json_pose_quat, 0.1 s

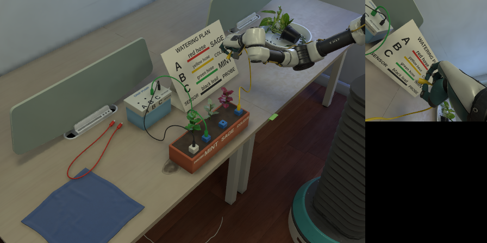R 403 -578 273, -27 -27 -93, 30 -94 18, 2, tips 19 36 106, 21 60 108, 7 45 63, -10 42 56, -22 42 51. Base. Camera 1427 603 1296, -40 -62 -68, -84 55 0
{"arm": {"position": [0.403, -0.578, 0.273], "rotation": [0.116, 0.971, 0.138, -0.155], "gripper": 0.002, "thumb": [0.019, 0.036, 0.106], "index": [0.021, 0.060, 0.108], "middle": [0.007, 0.045, 0.063], "ring": [-0.010, 0.042, 0.056], "little": [-0.022, 0.042, 0.051]}, "base": [0.000, 0.000, 0.000]}

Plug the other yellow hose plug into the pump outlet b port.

{"arm": {"gripper": 0.000, "thumb": [0.019, 0.049, 0.099], "index": [0.021, 0.047, 0.100], "ring": [-0.011, 0.042, 0.056], "little": [-0.021, 0.041, 0.052]}}
